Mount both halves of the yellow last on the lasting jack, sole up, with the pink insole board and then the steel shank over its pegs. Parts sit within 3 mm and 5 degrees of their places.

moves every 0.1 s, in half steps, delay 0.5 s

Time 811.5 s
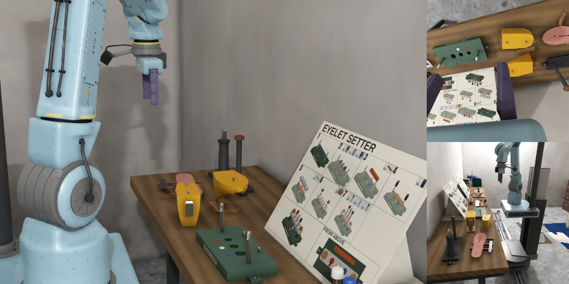C514 R460554575500600500471500596072e445477499

hold
R500494500
R500482500e500482500
R500464500e500464500
R500454500e500456500
R500450500e499458498
R500456500e499460498
R500462500e500460500
R500474500e502460503
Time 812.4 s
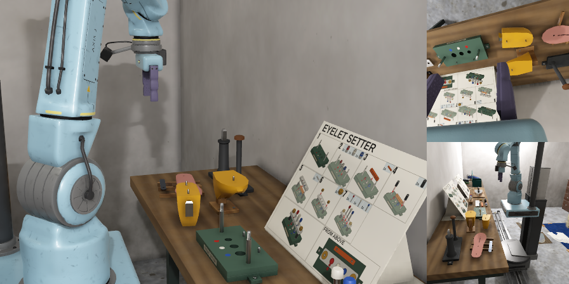C514 R460550575500600500471500596072e445474499

hold
hold
hold
hold
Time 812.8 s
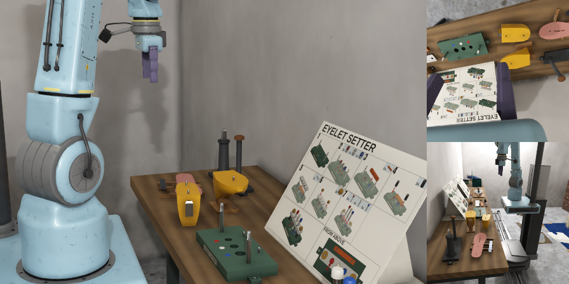C514 R460540575500600500471500596072e444465499

hold
B500501502
B500508510
B500519524
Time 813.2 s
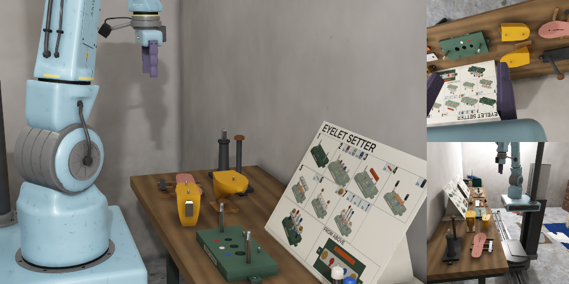C514 R460539575500600500471500596072e445462499

B500532538
B501542551
B503550562
B505556569
B508559572
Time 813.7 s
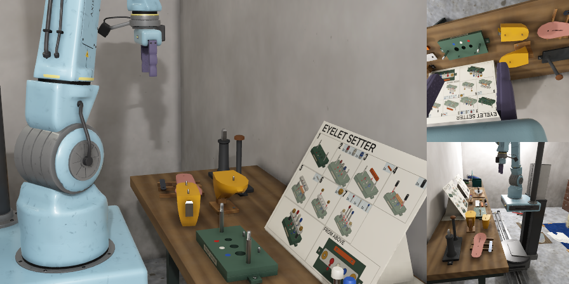C514 R457538577500600500469500595072e443462503

B512558572
B515554569
B516549563
B515541554
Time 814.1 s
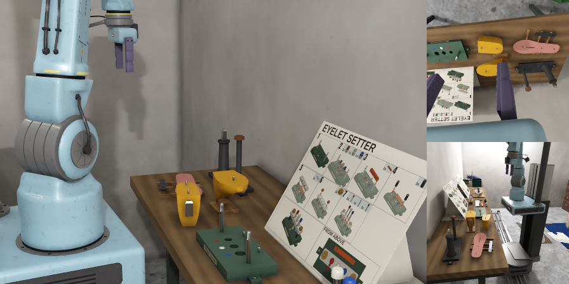C514 R434538601500600500454500589072e431462527

B510523541
B503507528
B499498513
hold
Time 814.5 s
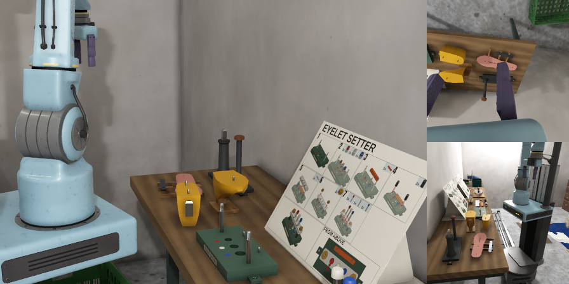C514 R403538627500600500436500577072e417462554

hold
hold
hold
hold
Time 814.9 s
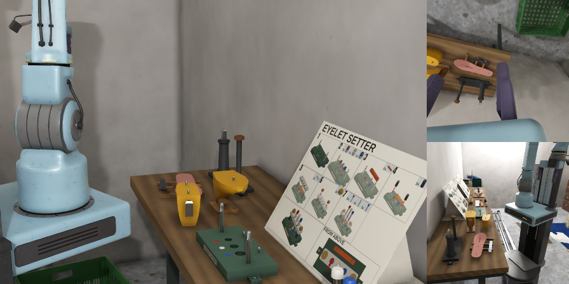C514 R388538634500600500428500569072e412462561

hold
hold
hold
R523514490497514502495
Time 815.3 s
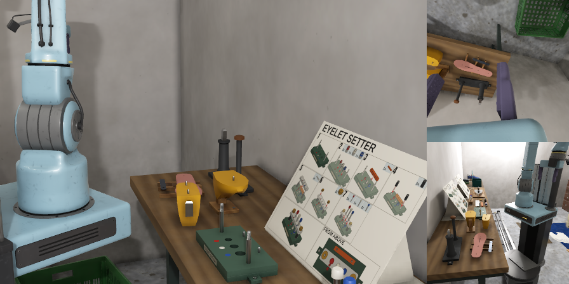C514 R388538634500600500428500569072e412462561

R545530480496528505500
R566542471495540506500
R577550466495550509500
R585556462494554512500
R585556462494554512500
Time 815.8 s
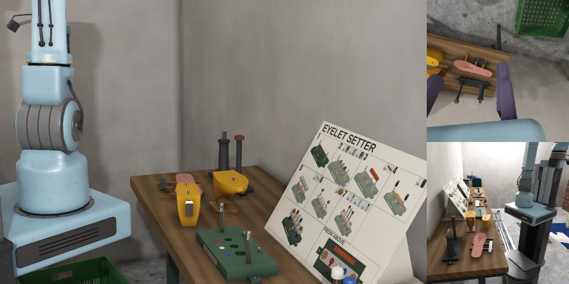C514 R389539634500600500429500570072e413462561

R584554465496552511500
R586554464497552512500
R586554464499554511500
R584556465499554511500
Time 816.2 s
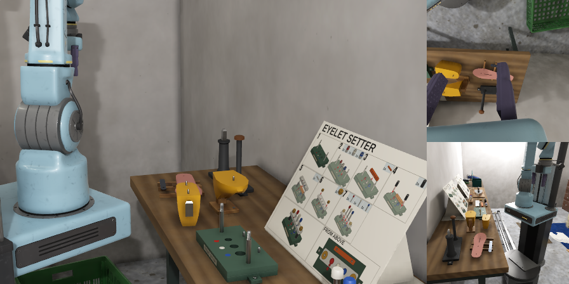C514 R404549628493600497455500589067e415461557

R584556465501552512500
R585554467503552513500
R587554465504554512500
R585554467505554509500
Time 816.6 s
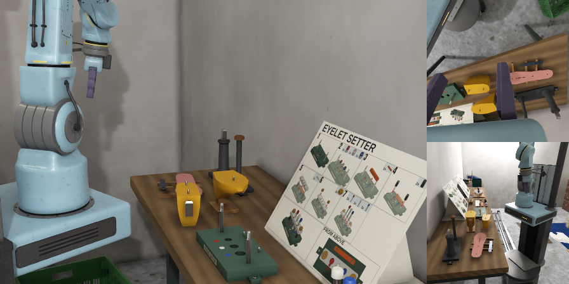C514 R422561619482598499494500600067e420461556

R587556465505554509500
R588554467507552509500
R588554467509554508500
R587554468509554508500
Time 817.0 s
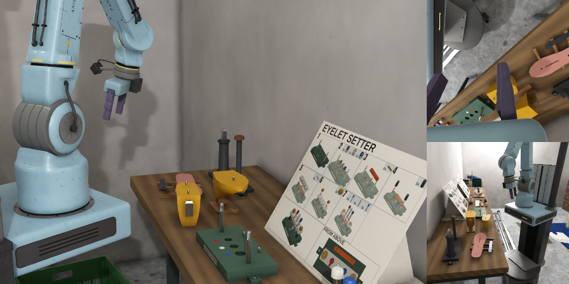C514 R440573612474596509534500594067e429463561

R588556467509554508500
R591556467511554507500
R590554466511554504500
R587550465512550503500
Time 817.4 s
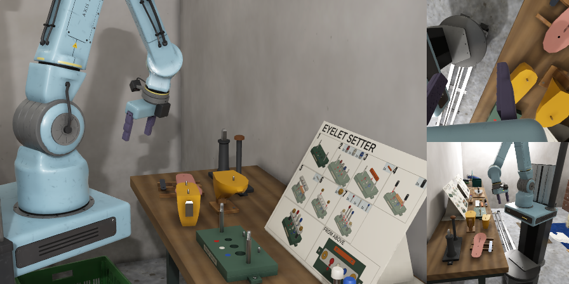C514 R459585605474594524568500573067e444468564

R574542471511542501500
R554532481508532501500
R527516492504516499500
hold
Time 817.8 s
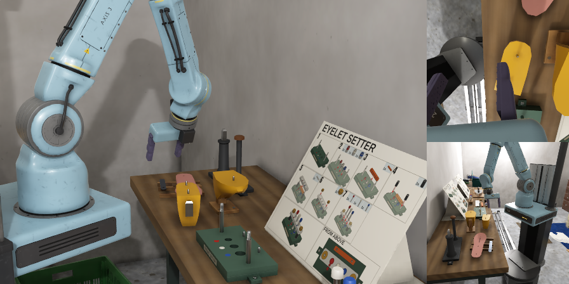C514 R478597597482590540592500540067e464476562

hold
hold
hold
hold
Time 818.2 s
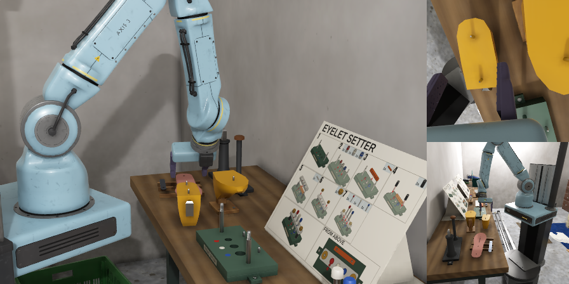C514 R492606592493587549599500513067e475483558

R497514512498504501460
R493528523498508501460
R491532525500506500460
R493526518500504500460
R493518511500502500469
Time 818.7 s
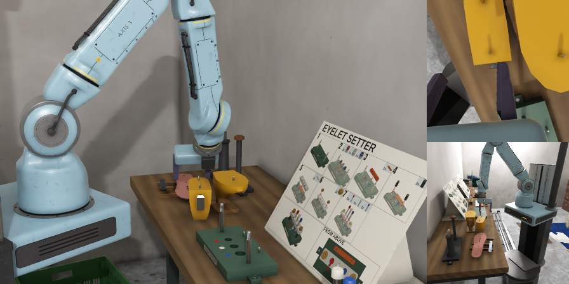C514 R493606592494587550599500512067e475483558

R491512507
hold
hold
R500500500
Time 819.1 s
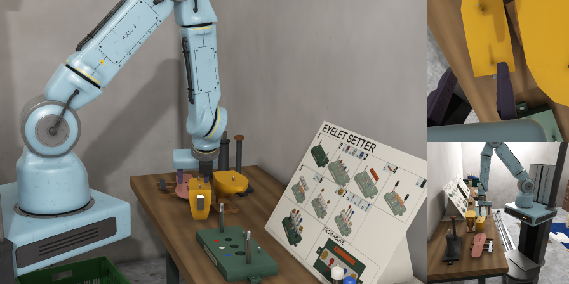C514 R491611596496587550600500508040e479487563

R500500500500500500484
hold
hold
hold
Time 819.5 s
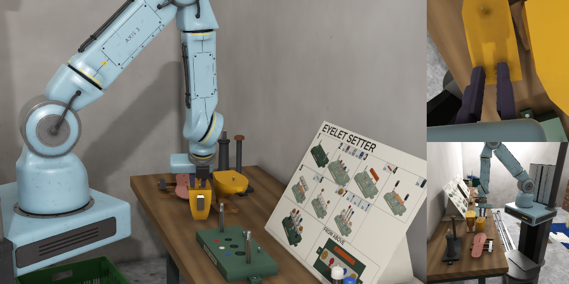C514 R490613597496587549600500507016e479488565

hold
R500500500
hold
hold
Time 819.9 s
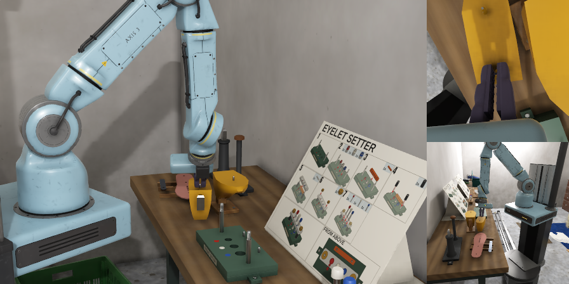C514 R490613597496587549600500507004e479489565

R498498501497502500500
R497498502497504500500
R495498504497506500500
R496498501498508501500
R494498499498508501500
R493498501500508500500
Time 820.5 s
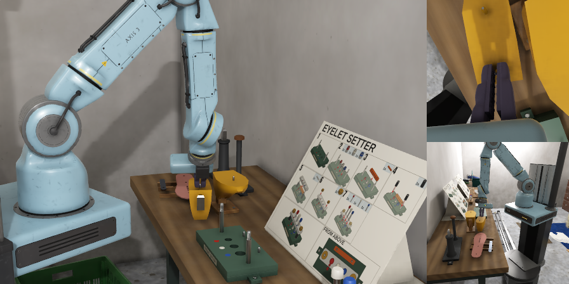C514 R490613597496587549600500507004e479488565

R493500501500510500500
R493500501500512500500
R493498501500510500500
R493498501500510500500
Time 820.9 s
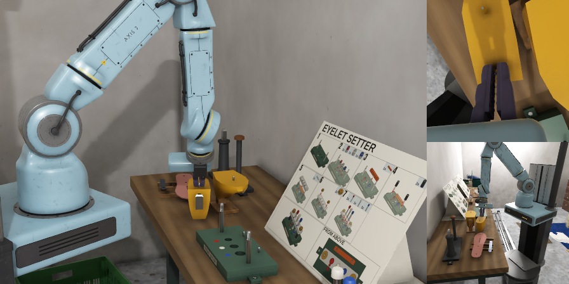C514 R489613598499588548600500502004e477487567

R493500498502510499500
R493500498503508500500
R496500498503506500500
R498502497504504499500
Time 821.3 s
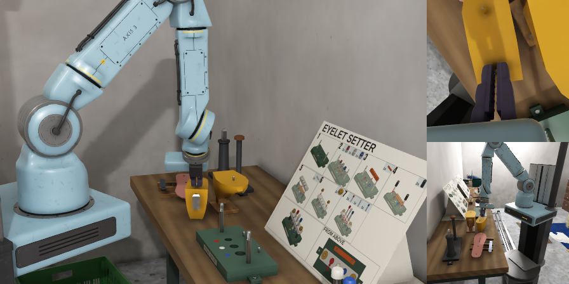C514 R487613598503588547600500494004e475487570

hold
hold
hold
R500500500500500500540
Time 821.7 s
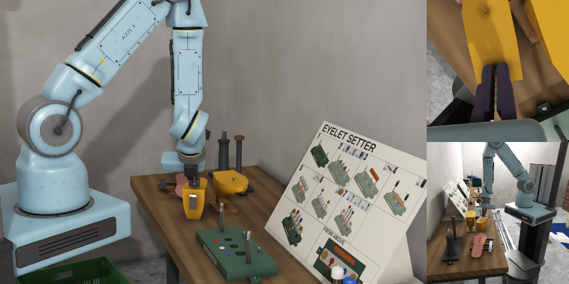C514 R486613597506588548599500488004e475487572

R500500500500500500540
R500500500500500500540
R500500500500500500540
R500500500500500500533
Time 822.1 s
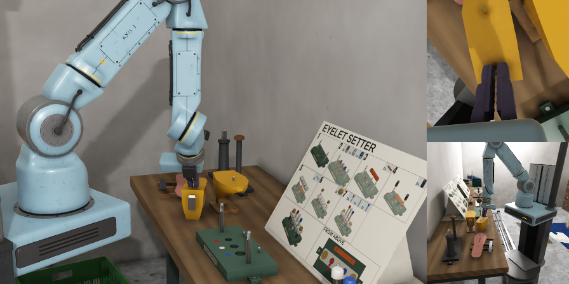C514 R486613597507587549599500486004e475488572

hold
hold
hold
hold
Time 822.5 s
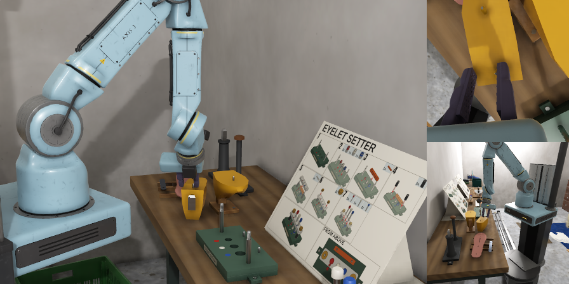C514 R486613597507587549599500486041e475488572

hold
R523494510
R545492518
R541506517501498502500
R526520510501498502497e528522496
R509524505500500500500e522524508
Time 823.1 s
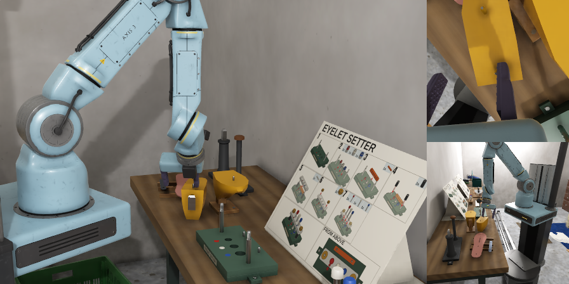C514 R486613597507587549599500486067e475488572

R497520502e511518514
R493512501
R497504500
hold
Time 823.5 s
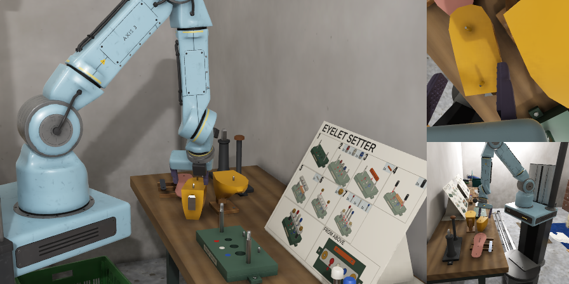C514 R493614600506587549599501487067e479490570

R500500500500500500460
R500500500500500500460
R500500500500500500460
R500500500500500500460
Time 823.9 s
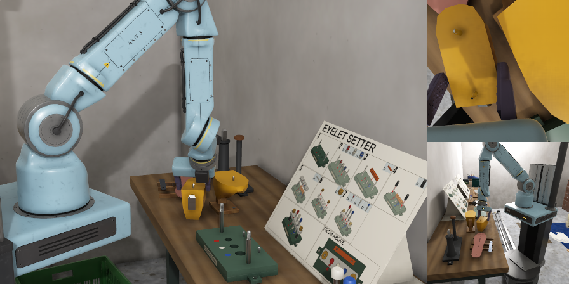C514 R493617601506587549599500487064e480492572

R500500500500500500490
R500500500500500500490
R500500500500500500490
hold
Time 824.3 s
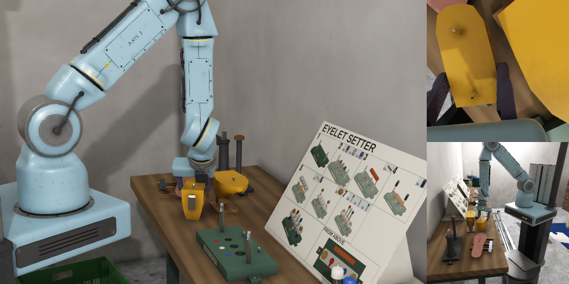C514 R493617601506587549599500487057e480492572

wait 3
R500474500
R500444500
R498414501
R501398504
R504400515500498500500
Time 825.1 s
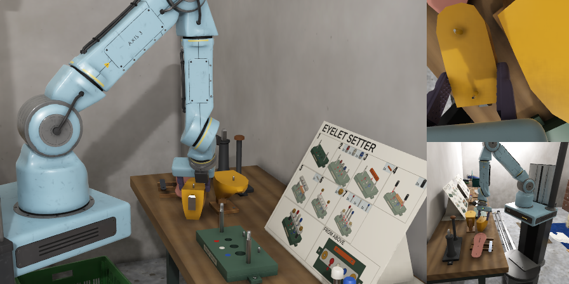C514 R493617601506587549599500487056e480492572

R507412522502496499500
R511420540503494500500
R512426561501490502500
R517442581500488500500
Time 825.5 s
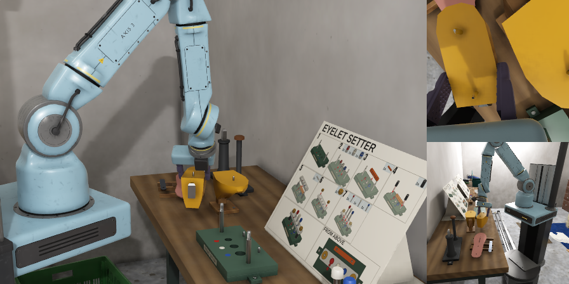C514 R493604601506587549599500487056e469479562

R522460594500486500500
R523476601500484500500
R524486603502482499500
R523490604502482499500
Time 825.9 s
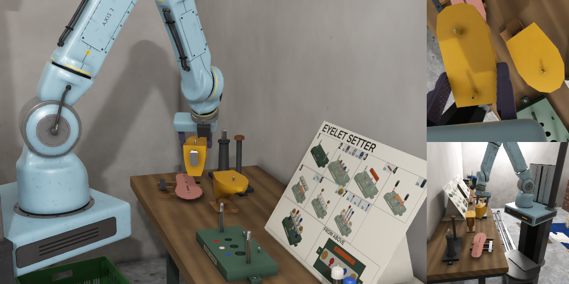C514 R495585607504587550600500491056e456471559

R523490604502482499500
R523490604502484499500
R524492603503484500500
R524492603503484500500
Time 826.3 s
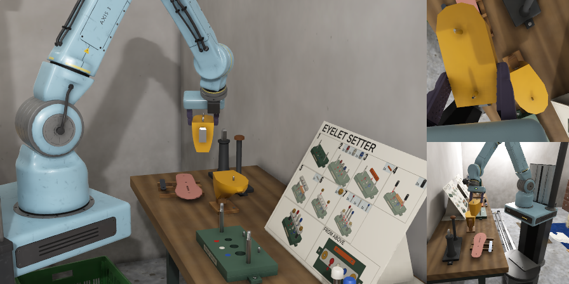C514 R499577628499587549600500503056e456475570

R524490603502482499500
R519492589500484500500
R514494567500490500500
R510496543503494500500
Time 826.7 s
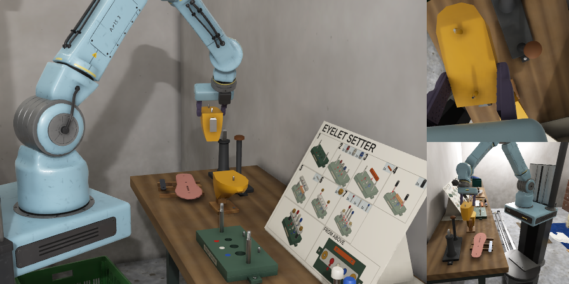C514 R505575651493587549599499516056e461484583

R506496521
R503496508
R500498503500498500500
R500498500
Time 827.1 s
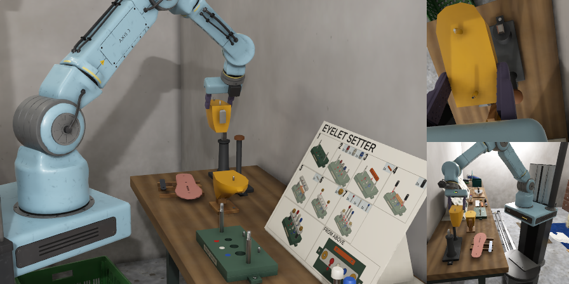C514 R509574671487587548596500528056e465495595

hold
hold
hold
R509502511
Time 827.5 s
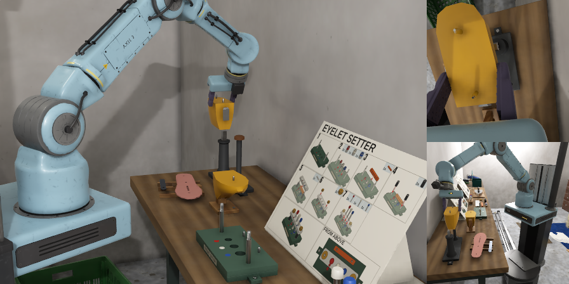C514 R511574676486586549596499529056e466498597

R517504522500502503500
R517506525
R511504517
R506502508
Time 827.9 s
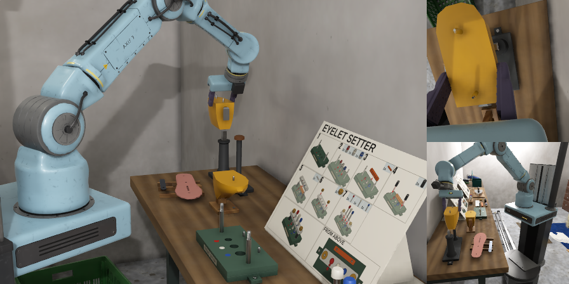C514 R511574676486586548595499530056e466498597

R502504503
R501502502
hold
hold
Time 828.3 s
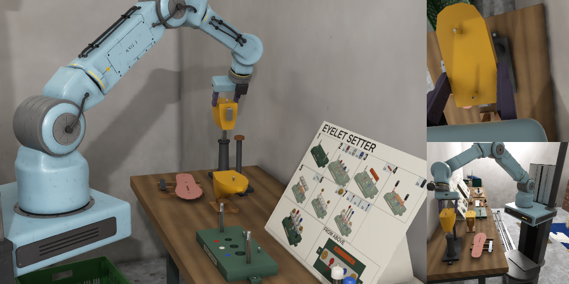C514 R514575680485586548596500529056e468503601

hold
R499500498
R500504497
R502508499
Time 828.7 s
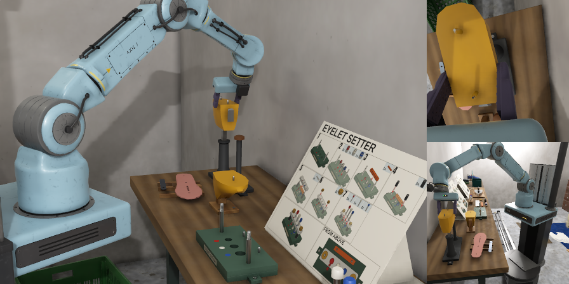C514 R514576681485586548596500529056e469504601

R500510500
R500510500
R499510498
R499510498
R500510500
R500508500
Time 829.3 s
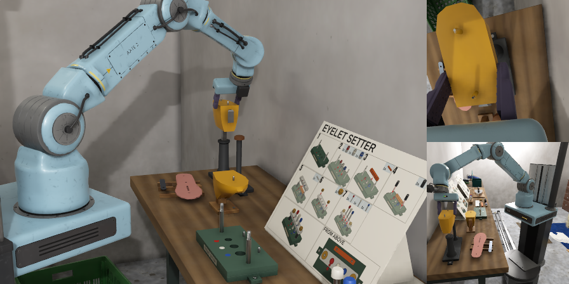C514 R514577681485586548596500529056e469505601

R502508499
R502510499
R500510500
R500508500
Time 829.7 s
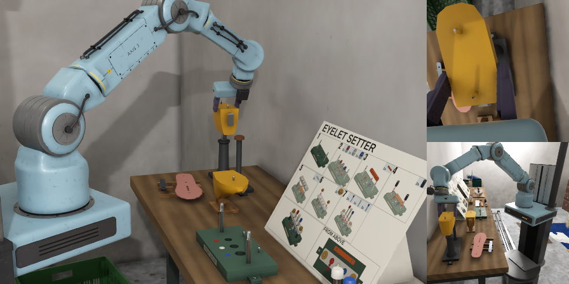C514 R514580681485586548596500529056e470505602

R500508500
R502510499
R502510499
R500508500
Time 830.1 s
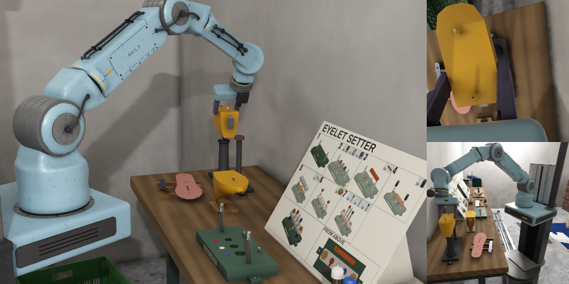C514 R514582681485586548596500529056e470506602

R500510500
R500510500
R500510500
R502510499
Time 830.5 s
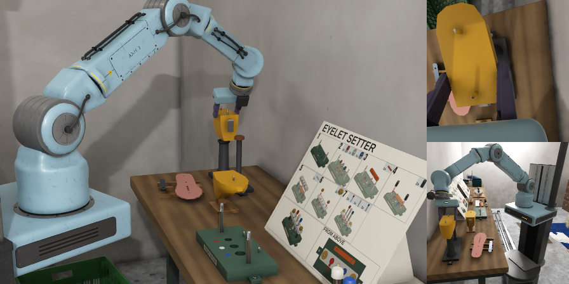C514 R514584681485586548596500529056e471507602

R500500500
hold
hold
hold
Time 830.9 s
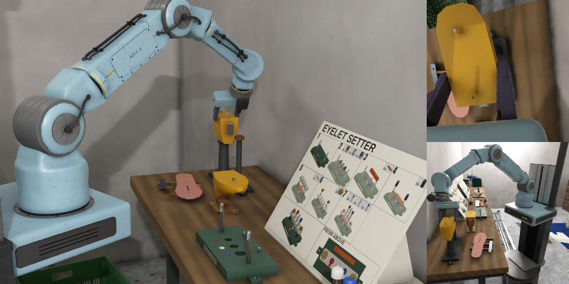C514 R514586681485586548596500529056e471508602

hold
hold
R502500499500500500511
hold
hold
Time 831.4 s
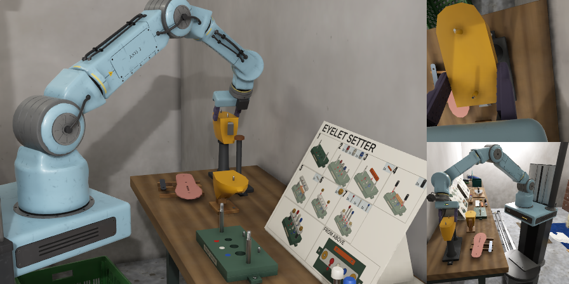C514 R514586681485586548596500529056e471508602

hold
hold
hold
R504496502
R507488502
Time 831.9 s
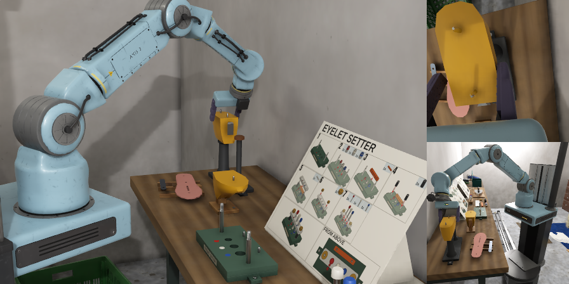C514 R514586681485586548596500529067e471508602

R504468502
R500450497500496500504
R495448486497484500500
R491458472494468499500
R487484457493452498500
R484510447494442495500
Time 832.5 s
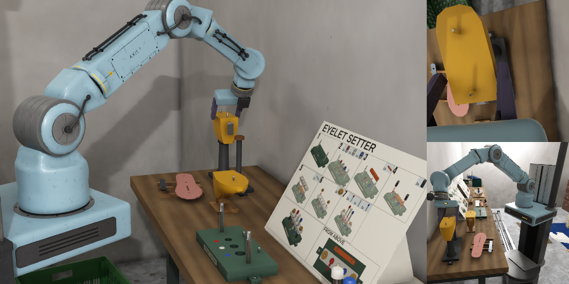C514 R515583681485586548596500529067e471507602

R483522442494438495500
R481522443494436495500
R483522442492436493500
R483524439494434492500
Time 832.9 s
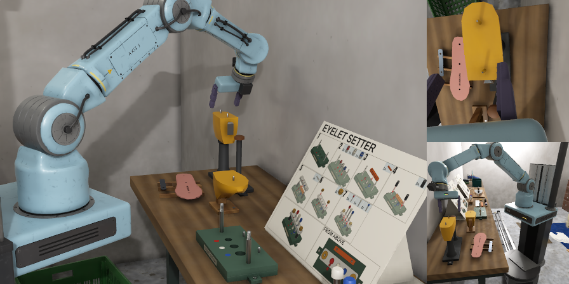C514 R513574675476588541587500550071e472504599

R483524439497436492500
R485522441497436492500
R486522443497436492500
R486522443498436491500
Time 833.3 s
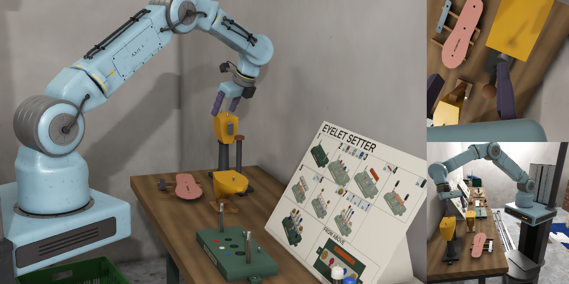C514 R510579663465591522554500584071e475505596

R486522443500436490500
R486520443500436490500
R487520444501438492500
R489522443502436493500
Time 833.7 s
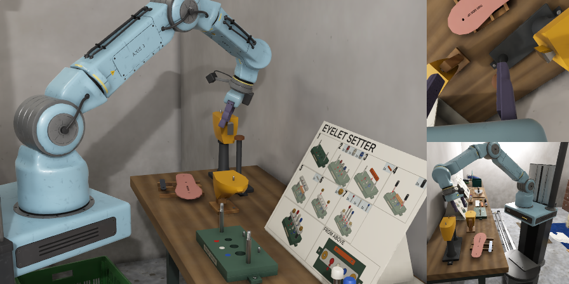C514 R506584650464593503509500600071e475502593

R490520445504436492500
R490520447504438492500
R488520446505438494500
R490520447506438495500e497474464
